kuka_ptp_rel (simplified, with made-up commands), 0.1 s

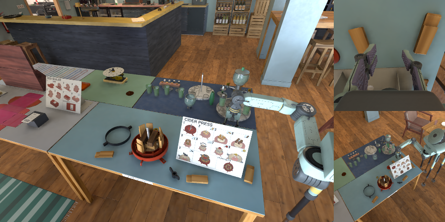R joints 88 101 -80 105 -77 97 -77, 623 -267 108, 0 0 -100, -100 -10 0, 55. Torso joints 608. Base. Camera 540 688 952, 41 -67 -62, -87 -49 -4

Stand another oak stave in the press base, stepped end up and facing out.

PTP_REL {A1 0.02, A2 0.05, A3 0.06, A4 0.12, A5 0.03, A6 0.01, A7 0.11}
SET_base({forward 5.0, left -12.9, turn_left 1.47})
